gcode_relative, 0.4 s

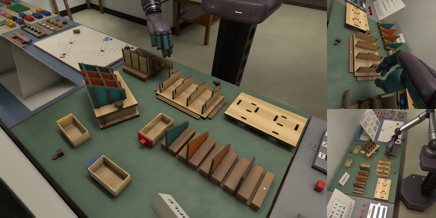R 466 -40 899, 7 12 -99, 50 85 14, 12, tips 15 34 124, 24 61 126, 6 60 125, -10 40 66, -21 39 60. Base. Camera 1002 409 1277, -55 -47 -69, -64 77 -2

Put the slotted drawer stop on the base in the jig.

G91 G1 X-26.7 Y-50.6 Z-4.3 A5.0 B-4.2 C-27.1 S12.2
